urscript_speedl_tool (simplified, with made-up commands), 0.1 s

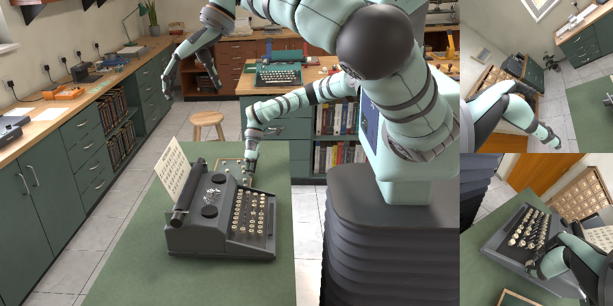R 34 635 1072, -6 100 5, -35 3 -94, 3, tips 13 28 104, 13 51 105, 5 37 56. L -82 201 665, 0 100 0, 92 0 39, 81, tips 13 10 103, 18 -89 104, 3 -90 105. Base. Camera 746, -3 46 89, 100 7 0

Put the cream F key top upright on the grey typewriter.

right: speedl(in_tool([0.023, 0.252, -0.009, 0.08, -0.08, -1.46]), a=5)
right: rq_move(255)
right: set_thumb([0.000, 0.000, 0.000])
right: set_index([0.000, 0.000, 0.000])
right: set_middle([0.000, 0.000, 0.000])
left: speedl(in_tool([0.000, -0.006, 0.002, 0.00, 0.00, 0.00]), a=5)
left: rq_move(0)
left: set_thumb([0.000, 0.000, 0.000])
left: set_index([0.000, 0.000, 0.000])
left: set_middle([0.000, 0.000, 0.000])
set_base([0.000, 0.000, 0.00])
